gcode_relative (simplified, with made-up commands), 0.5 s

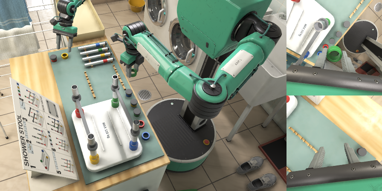R 637 -429 1006, 35 29 -89, 63 -78 0, 52. L 481 -18 1122, 0 1 -100, -96 -27 0, 37. Base. Camera 921 592 1906, -41 -48 -78, -82 56 8

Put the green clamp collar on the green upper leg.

T1 G91 G1 X-19.3 Y-82.1 Z-58.8 A1.5 B-2.1 C-4.0 S51.9
T2 G91 G1 X48.5 Y-34.2 Z-5.5 A0.5 B0.4 C-3.8 S0.1
